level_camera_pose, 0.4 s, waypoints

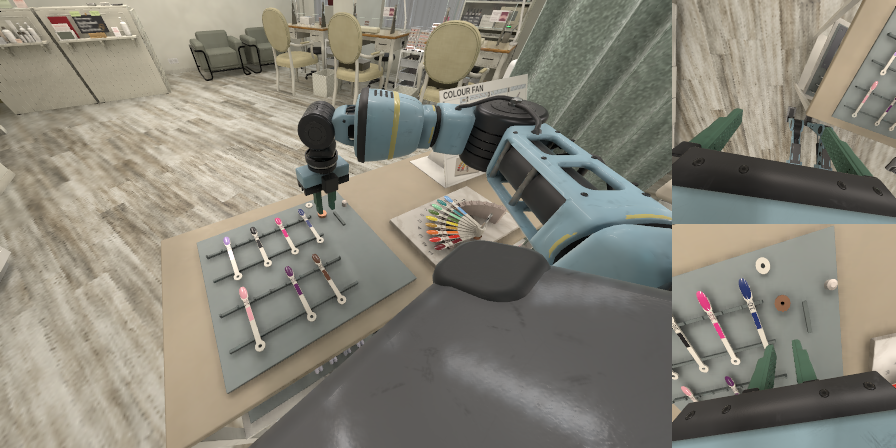R -27 392 428, 3 100 -1, 88 -2 48, 24. L -403 185 -25, 0 100 0, 79 0 61, 110. Base. Head -37 47. Camera 485, 0 73 68, 100 0 0
R493598357503600499588498548024 L399546244500600500579500561110 B500500500 E500500

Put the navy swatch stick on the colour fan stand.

R482608356502600500587498549024
